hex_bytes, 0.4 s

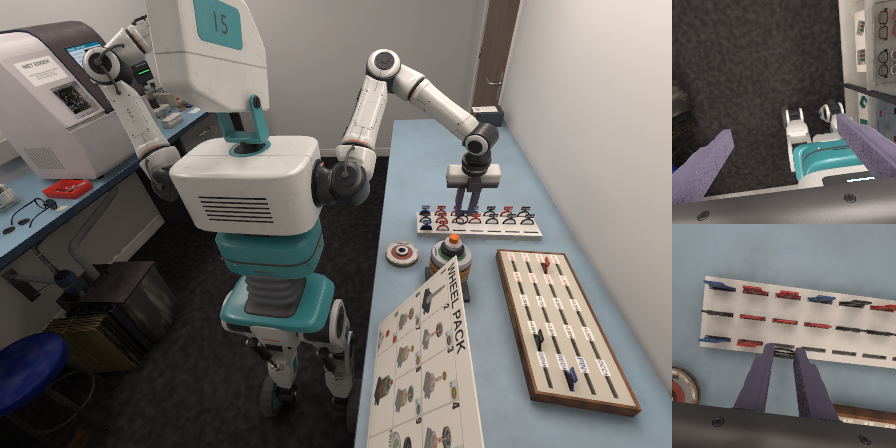R 328 597 758, 4 98 19, 98 -1 -19, 25. L -349 267 991, 0 100 0, 98 0 -20, 128. Base. Camera 700, -7 62 78, 99 11 0

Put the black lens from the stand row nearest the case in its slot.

5ED9AF514796801B5EFFF800800800800800800000800800800
